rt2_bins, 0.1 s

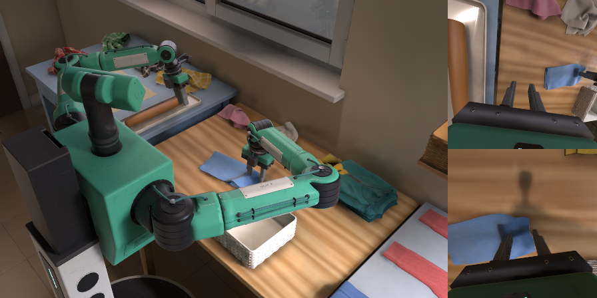R 572 -67 36, -1 4 -100, 17 -99 -4, 44. L 558 326 184, 8 -26 -96, -3 -96 26, 26. Base. Camera -335 -861 1114, 54 57 -62, 73 -69 0

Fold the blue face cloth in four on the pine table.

0 128 130 132 126 128 128 153 128 128 128 128 128 128 194 128 128 128
